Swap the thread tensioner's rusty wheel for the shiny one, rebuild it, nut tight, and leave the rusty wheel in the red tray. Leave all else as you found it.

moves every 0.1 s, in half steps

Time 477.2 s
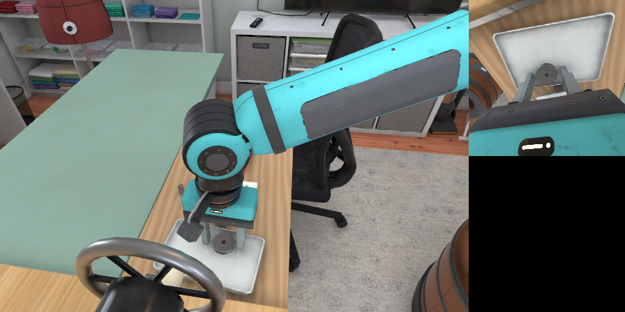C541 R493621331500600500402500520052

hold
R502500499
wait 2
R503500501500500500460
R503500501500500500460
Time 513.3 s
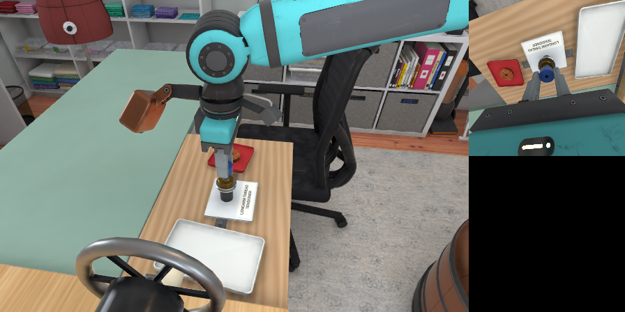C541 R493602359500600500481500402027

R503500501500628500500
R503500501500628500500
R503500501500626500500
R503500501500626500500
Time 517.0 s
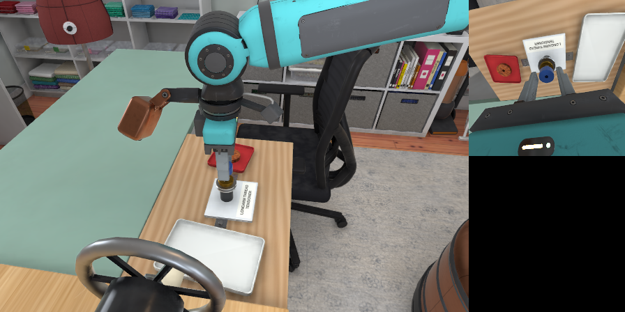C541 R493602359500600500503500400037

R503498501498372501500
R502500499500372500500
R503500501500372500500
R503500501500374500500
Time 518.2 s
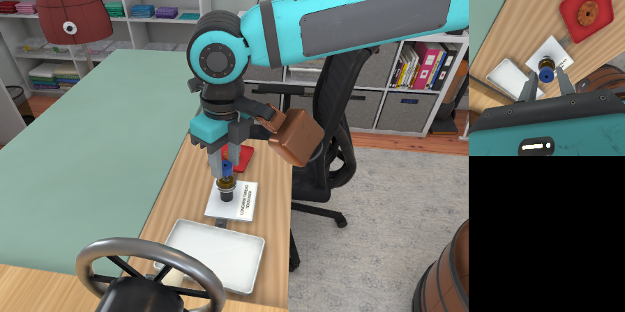C541 R494602359500600500556500583037

R502500499500418500500
hold
R503500501
hold
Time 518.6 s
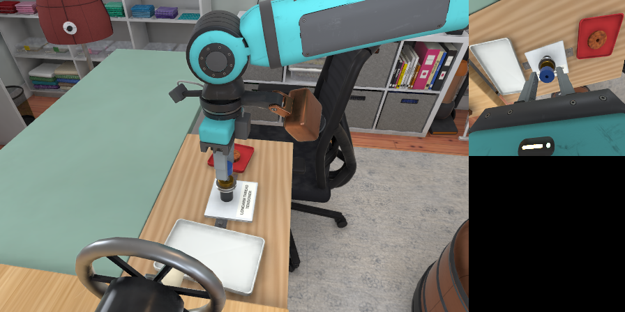C541 R493602359500600500523500597037

hold
R503500501500500500463
hold
hold
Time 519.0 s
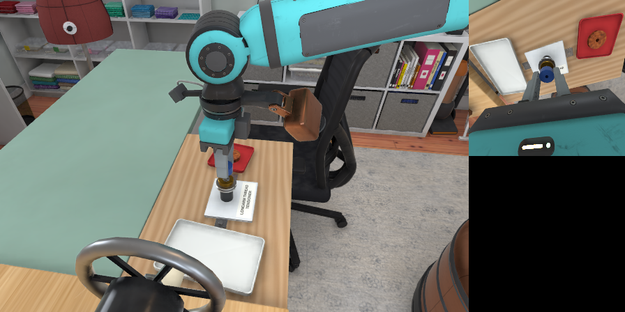C541 R493602359500600500523500597027

hold
R503500501500526500500
R503500501500570500500
R503500501500608500500
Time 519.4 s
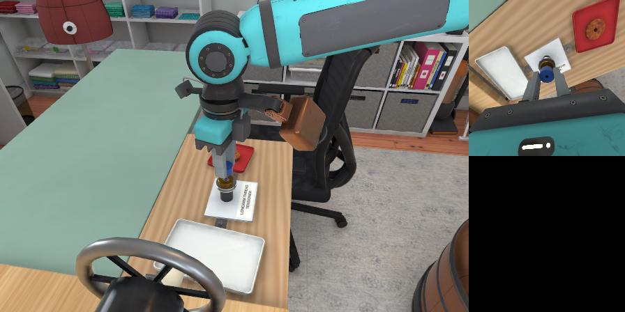C541 R493602359500600500540500591027

R503500501500624500500
R503500501500626500500
R503500501500626500500
R503500501500626500500
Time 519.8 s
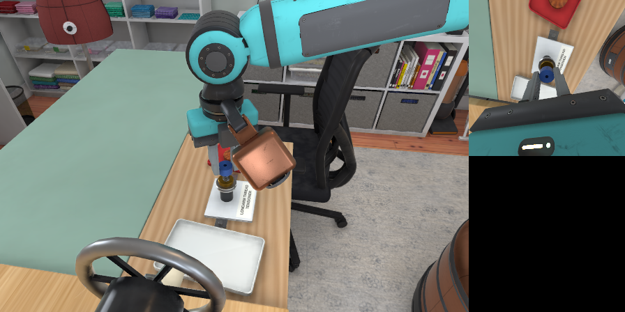C541 R493602359500600500594500533027

R503500501500628500500
R503500501500628500500
R503500501500628500500
R503500501500626500500
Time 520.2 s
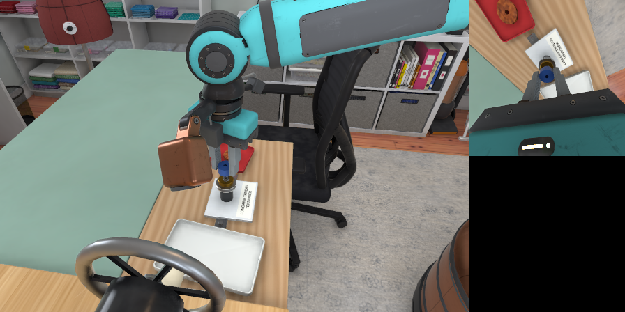C541 R493602359500600500582500443027

R503500501500626500500
R503500501500628500500
R503500501500628500500
R503500501500628500500
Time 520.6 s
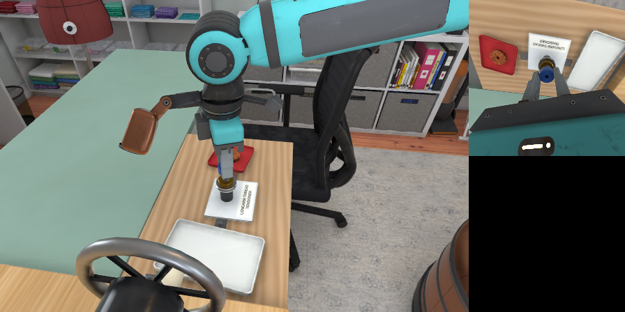C541 R493602359500600500512500401027

R503500501500626500500
R503500501500626500500
R503500501500628500500
R503500501500628500500
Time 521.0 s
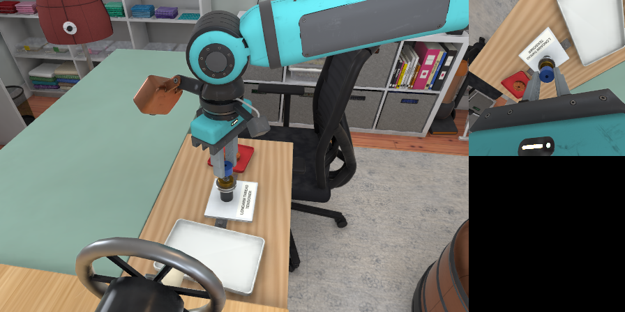C541 R493602359500600500434500425027

R503500501500628500500
R503500501500626500500
R503500501500626500500
R503500501500626500500
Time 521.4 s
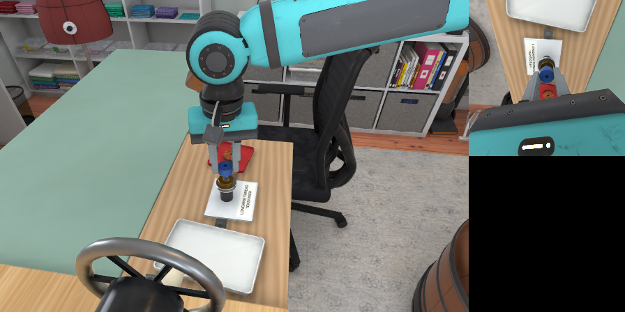C541 R493602359500600500401500487027

R503500501500628500500
R503500501500628500500
R503500501500628500500
R503500501500628500500
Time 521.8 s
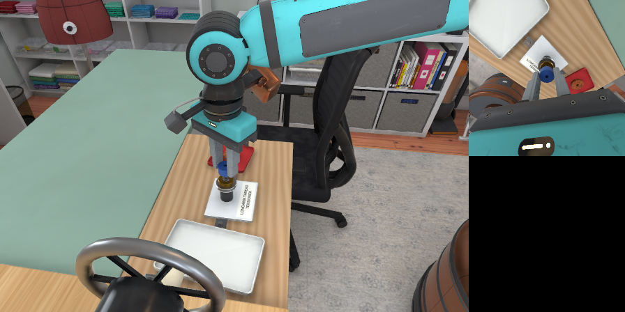C541 R493602359500600500432500573027

R503500501500626500500
R503500501500602500500
R503500501500558500500
hold
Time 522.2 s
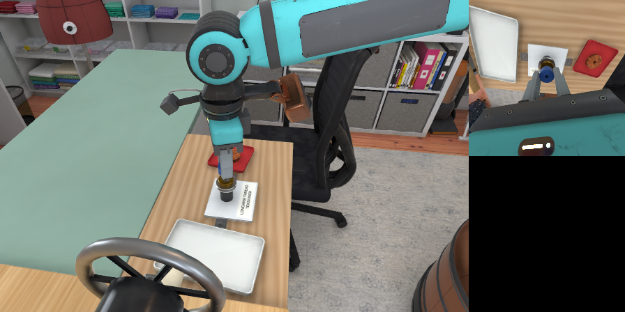C541 R493602359500600500482500598027

hold
hold
R503500501500500500511
hold
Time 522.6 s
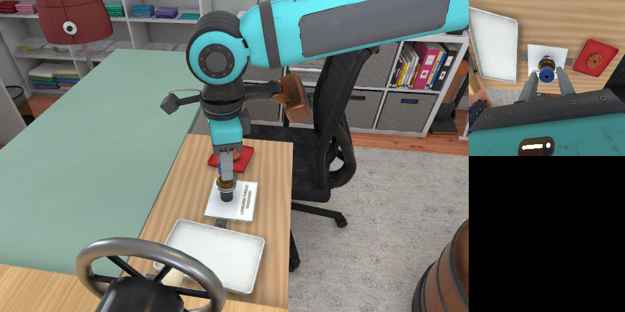C541 R494602359500600500482500598038

hold
hold
R502500499500492500500
R502500499500454500500
R503500501500410500500
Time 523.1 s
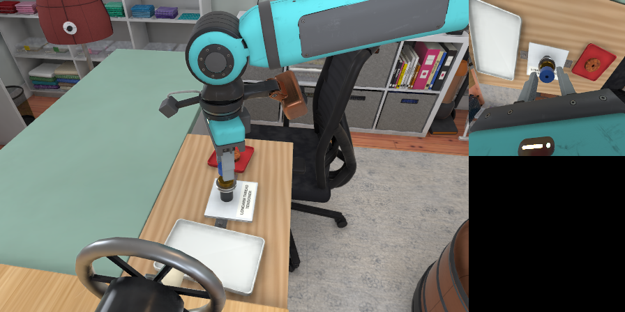C541 R493602359500600500465500594038

R503500501500380500500
R503500501500372500500
R503500501501372502500
R503500501501372502500
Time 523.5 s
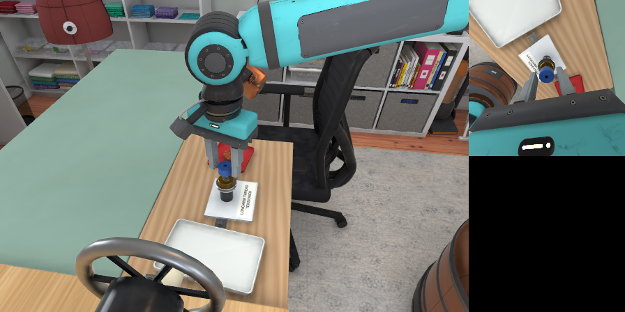C541 R493602359500600500407500537038

R503498501501374502500
R502500499500374500500
R502500499498374501500
R503500501498372501500
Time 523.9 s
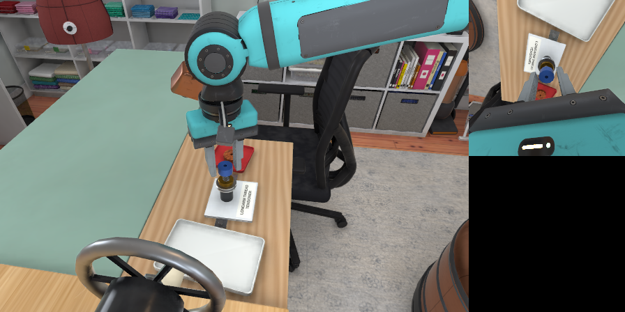C541 R493602359501600500410501457038

R503498501499372503500
R503500501501372502500
R503500501501372502500
R503500501500374500500
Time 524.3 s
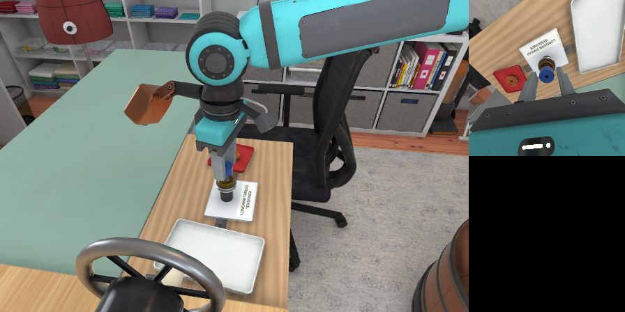C541 R493602359500600501473501404038

R503498501498374501500
R503500501498374501500
R503500501498372501500
R503500501500372500500
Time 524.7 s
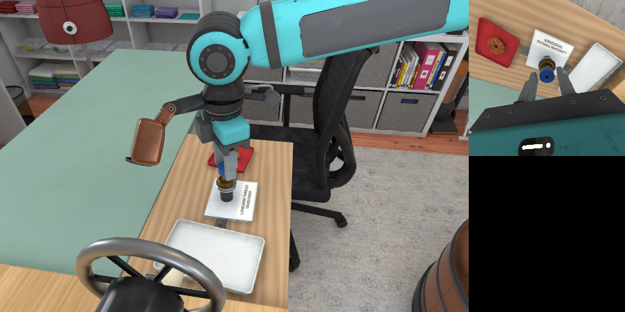C541 R493602359500600500553500415038

R503498501500372500500
R503498501500374500500
R503500501499374498500
R502500499499372498500
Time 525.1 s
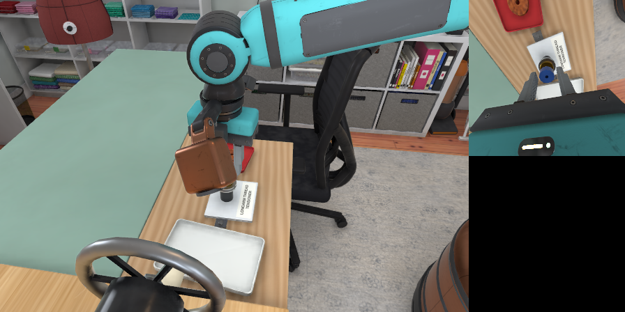C541 R494602359500600500596500472038

R502500499499372498500
R503500501500372500500
R503500501500374500500
R503500501500374500500
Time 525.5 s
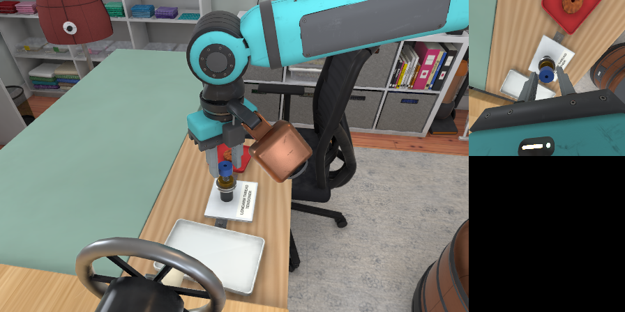C541 R494602359500600500579500561038

R502500499500374500500
R503500501500380500500
R503500501500418500500
hold
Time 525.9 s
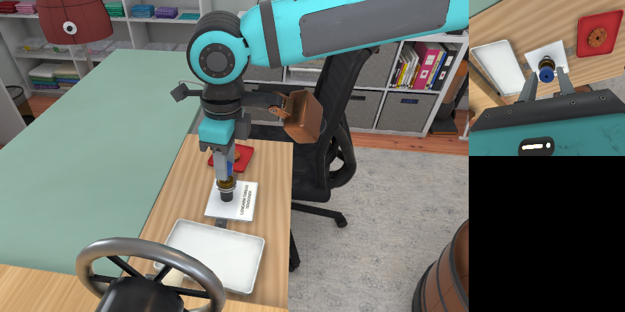C541 R494602359500600500524500597038

hold
hold
R503498501502500499462
hold
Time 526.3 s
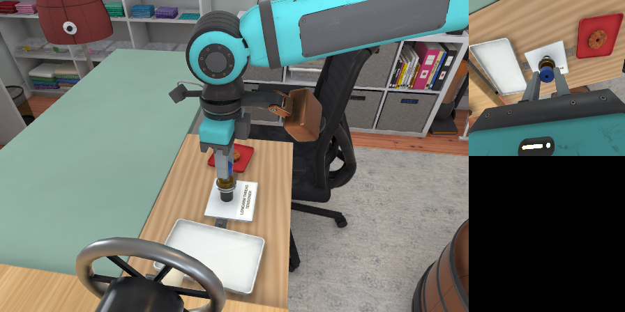C541 R494602359500600500523500597027

R503500501500500500500
hold
R503500501500508500500
R503500501500546500500
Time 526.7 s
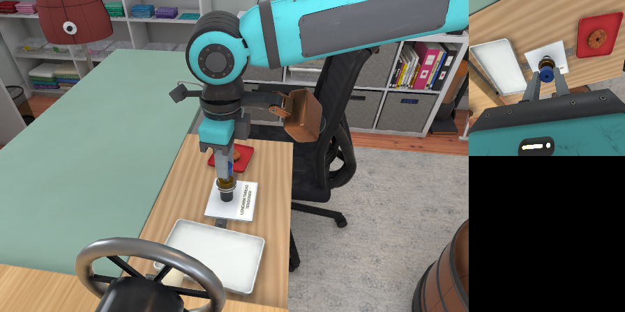C541 R494602359500600500527500596027

R503500501500590500500
R503500501500620500500
R503500501500626500500
R503500501500628500500
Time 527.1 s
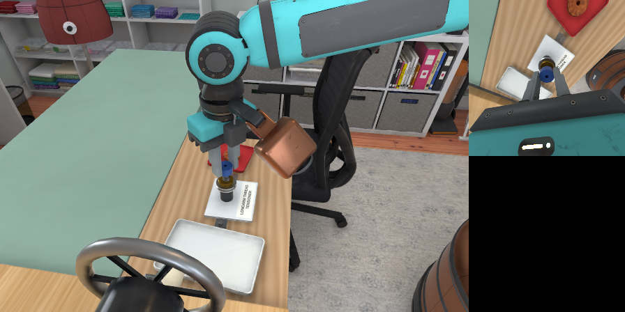C541 R493602359500600500586500552027

R503500501500628500500
R503500501500628500500
R503500501500626500500
R503500501500626500500
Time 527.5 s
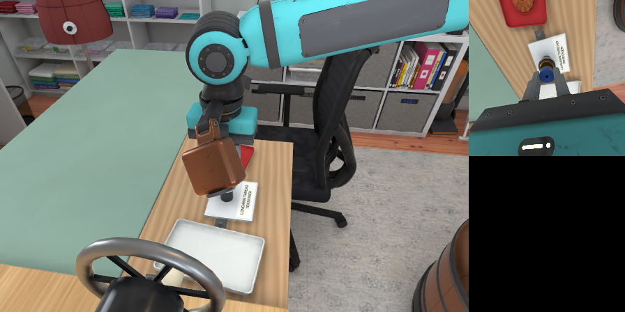C541 R493602359500600500596500471027

R503500501500626500500
R503500501500628500500
R503500501500628500500
R503500501500628500500
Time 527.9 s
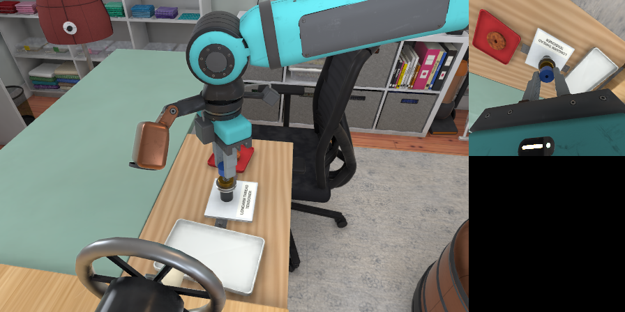C541 R493602359500600500542500409027

R503500501500626500500
R503500501500626500500
R503500501500628500500
R503500501500628500500
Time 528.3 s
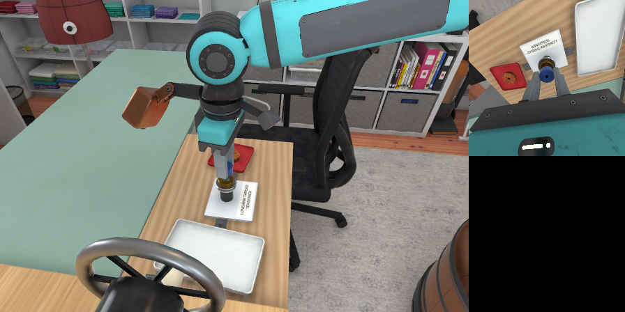C541 R493602359500600500471500404027

R503500501500628500500
R503500501500626500500
R503500501500626500500
R503500501500628500500
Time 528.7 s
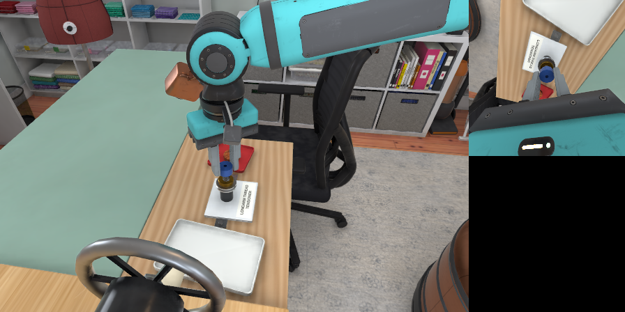C541 R493602359500600500406500467027

R503500501500628500500
R503500501500628500500
R503500501500626500500
R503500501500626500500
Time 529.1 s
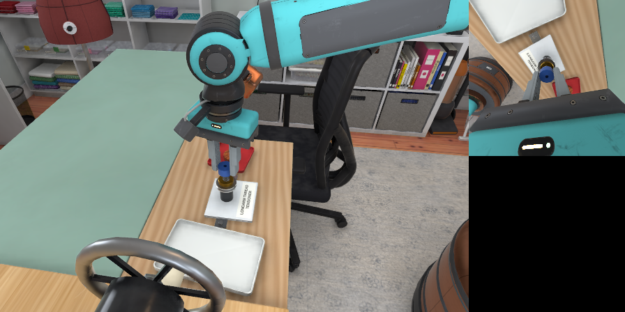C541 R493602359500600500412500548027

R503500501500628500500
R503500501500628500500
R503500501500620500500
R503500501500580500500
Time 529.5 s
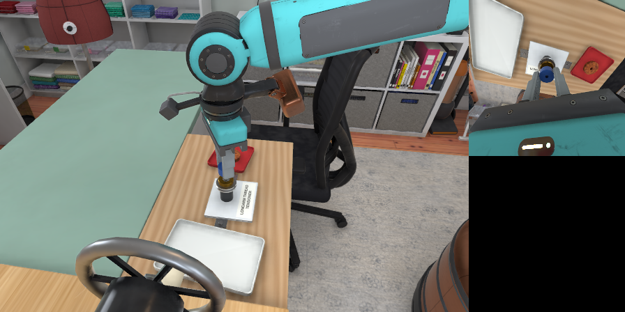C541 R494602359500600500474500596027

R503500501500536500500
R503500501500508500500
hold
hold
R503500501500500500511
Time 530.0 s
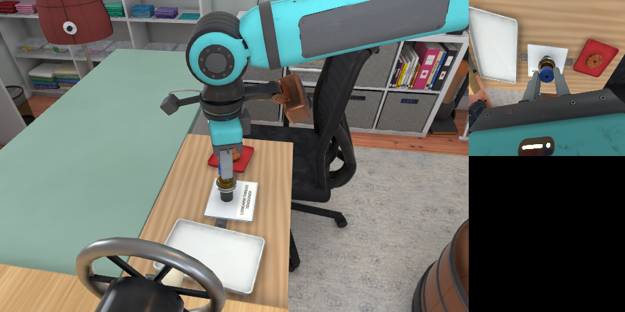C541 R494602359500600500482500598027

hold
hold
hold
R502500499500492500500
R502500499500456500500
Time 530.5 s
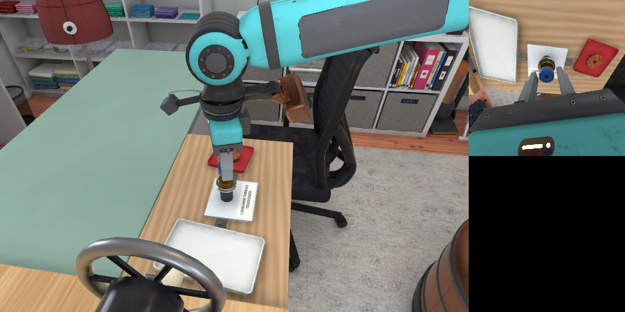C541 R494602359500600500481500598038

R503500501500416500500
R503500501500390500500
R503500501500384500500
R502500499499382503500
